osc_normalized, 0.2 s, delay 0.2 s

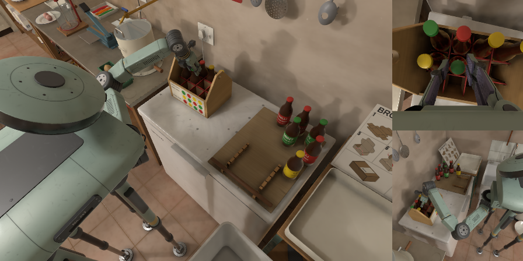R 770 94 176, 43 3 -90, 5 -100 0, 38. Base. Camera 42 -525 945, 44 40 -81, 58 -81 -8

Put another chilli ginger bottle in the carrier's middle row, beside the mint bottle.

[-0.006, -0.072, 0.151, 0.000, -0.004, -0.007, 0.37, 0.000, 0.000, 0.000]
